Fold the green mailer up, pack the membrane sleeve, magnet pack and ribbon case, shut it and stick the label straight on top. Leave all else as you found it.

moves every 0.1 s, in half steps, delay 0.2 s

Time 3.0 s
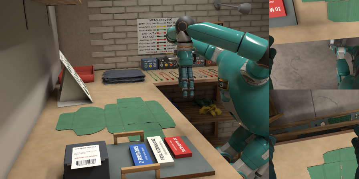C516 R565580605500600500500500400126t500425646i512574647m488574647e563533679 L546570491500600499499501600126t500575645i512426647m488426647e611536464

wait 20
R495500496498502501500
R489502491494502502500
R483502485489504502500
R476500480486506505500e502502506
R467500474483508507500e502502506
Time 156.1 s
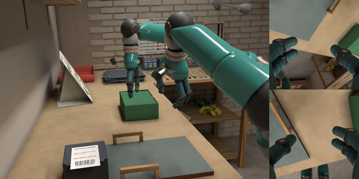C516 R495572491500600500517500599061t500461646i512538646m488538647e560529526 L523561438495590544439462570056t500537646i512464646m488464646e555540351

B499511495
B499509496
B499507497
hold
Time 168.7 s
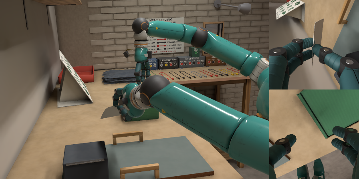C516 R506571529500600500537500593061t500461646i512538646m488538647e575527556 L489565438456539581516592464000t500505644i512492646m488492646e561556335

R508498529500504500500 L543498577504488502500
R508500529500504500500 L542498578504486502500
R509500530502504499500 L542498583507484503500
R511500536502504499500 L548498594508482504500
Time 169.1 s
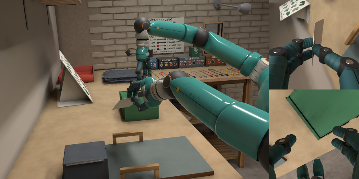C516 R508571537500600500541500591061t500461646i512538646m488538647e578528559 L499564459447535577517594470000t500505644i512492646m488492646e554554342

R511498541500506500500 L554496606508480504500
R511500544500506500500 L557494611508480504500
R511500544500506500500 L558494613506480505500
R511498541500506500500 L558496613506480505500e452514669
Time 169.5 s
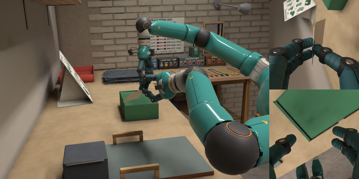C516 R510570546500600500544500590061t500461646i512538646m488538647e581528563 L511563482436529571518596478000t500505644i512492646m488492646e537563365

R511498541500506500500 L560498612509480506500e474502674
R512498543500504500500 L560498612508480504500
R512500543500504500500 L561498613506480505500e515488672
R512498543500506500500 L561498613506482505500e534476661
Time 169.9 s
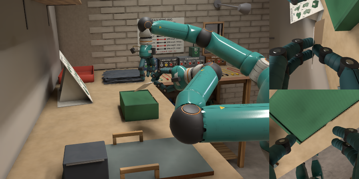C516 R513570555500600500548500588061t500461646i512538646m488538647e585529567 L523563507425522562518597487000t500505644i512492646m488492646e530565403

R511498541500506500500 L560498612506482505500e550480653
R509500535500506500500e513500508 L552498596505484504500e556488627
R508500529 L541500574504488502500t500493497e549496592
L523498540504494502500e530494547
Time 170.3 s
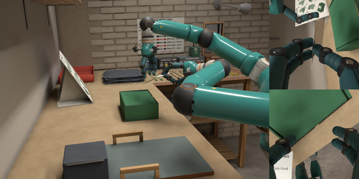C516 R515570564500600500552500586061t500461646i512538646m488538647e588530570 L535562530417517552516599493000t500505644i512492646m488492646e540561436

R501502504 Le509500513
hold
R500502500
hold
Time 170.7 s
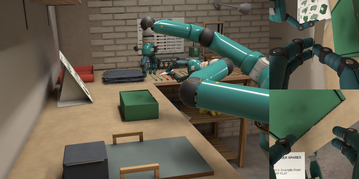C516 R515570565500600500552500586061t500461646i512538646m488538647e588529570 L537562533416516551515599495000t500505645i512493646m488492646e543560443

hold
hold
R501500502 L500500500
hold
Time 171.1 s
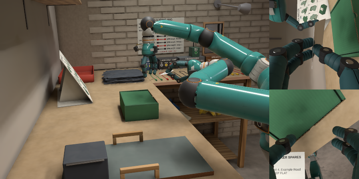C516 R516570565500600500552500586061t500461646i512538646m488538647e588529570 L537562533416516551515599495000t500505645i512493646m488492646e543560443

hold
hold
B500499501
B499497503
R500500500 B498494506
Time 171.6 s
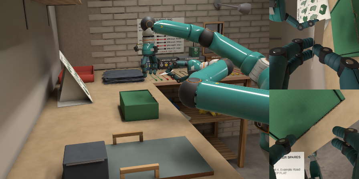C516 R515570565500600500551500586061t500461646i512538646m488538647e588529570 L537562533416516551515599495000t500505645i512493646m488492646e543560443

B497491509
B496487511
B496484514
B495481518
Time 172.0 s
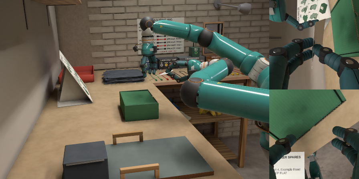C516 R515569565500600500549500587061t500461646i512538646m488538647e587529572 L537562533414516549515599495000t500505645i512493646m488492646e546560444

B494479521
B493476523
B493474524
B492471527
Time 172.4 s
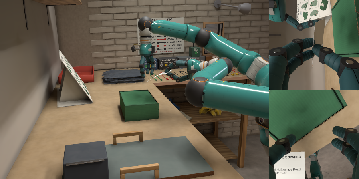C516 R512569565500600500543500590061t500461646i512538646m488538647e584529577 L536562536411516543516599496000t500505645i512493646m488492646e550560446

B492469529
B491468531
B491466532
B490464534
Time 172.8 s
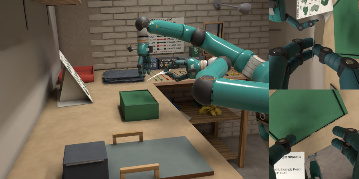C516 R508570566500600500536500593061t500461646i512538646m488538647e579529584 L535562538408516536516599497000t500505645i512493646m488492646e557560450

B490463535
B490462536
B490462536
B490461537
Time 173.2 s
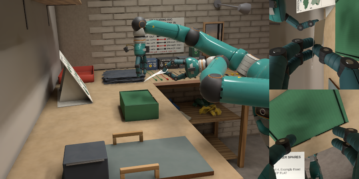C516 R503569566500600500524500597061t500461646i512538646m488538647e572529591 L533562541404516524516599499000t500505645i512493646m488492646e565560456

B490461537
B489461537
B489462536
B490462536
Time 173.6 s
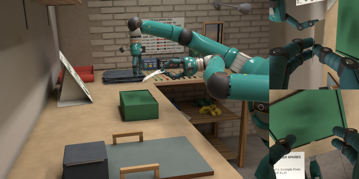C516 R499570565500600500514500599061t500461646i512538646m488538647e564529598 L531562544402516515516599501000t500505645i512493646m488492646e572560463

B491463535
B491465533
Lt500494497i500509496m500509496 B491466532
B491468531
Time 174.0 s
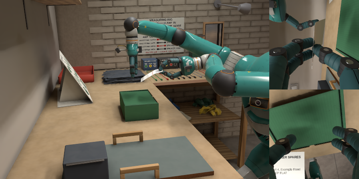C516 R494570564500600500502500600061t500461646i512538646m488538647e556529604 L529562547401516503516599503000t500505645i512493646m488492646e579560470

B491470529
B492472527
B493474524
B493476522
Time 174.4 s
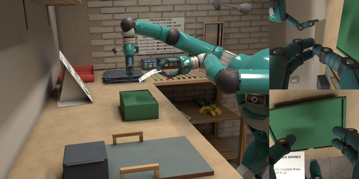C516 R491570563500600500494500600061t500461646i512538646m488538647e549529608 L527562548401516494516599504000t500506645i512493646m488493646e583560477

B494479520
B495482517
B496485514
B497488511
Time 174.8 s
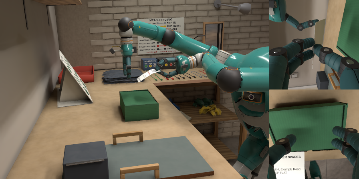C516 R489570562500600500488500599061t500461646i512538646m488538647e543529611 L525562550402516489515599505000t500506645i512493646m488493646e586560482

B497492508
B498495506
hold
hold
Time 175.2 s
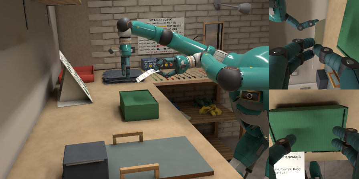C516 R488570561500600500486500599061t500461646i512538646m488538647e541529612 L525562550402516486515599505000t500506645i512493646m488493646e587560484

hold
hold
hold
R497504499t500507500i500493500m500493500e498514497 L496524501
R496510498t500512500i500488500m500488500e498514497 L488546501
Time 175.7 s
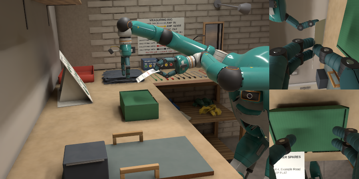C516 R488570561500600500485500599061t500461646i512538646m488538647e541529611 L525562550402516486515599506000t500506645i512493646m488493646e587560484

R494512499t500512500i500488500m500488500 L478548508
R495510496t500504499i500497499m500497499 L469536522499500503500
R496516498t500514496i500489498m500489497 L455534536499500506500
R494514499t500503500i500498500m500497500 L443528544500500507500e499512552
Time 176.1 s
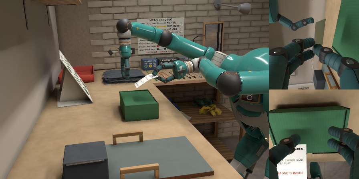C516 R487571561500600500485500599040t500471646i512528646m488528647e540531611 L521570551402516486515599505000t500506645i512493646m488493646e587567487

R494512499t500512497i500491498m500491498 L444522546500500507500e501510555
R496510498t500496502i500502501m500502501 L452518540499502506500e502510549
L473510524499502503500e502506528
Le500500507
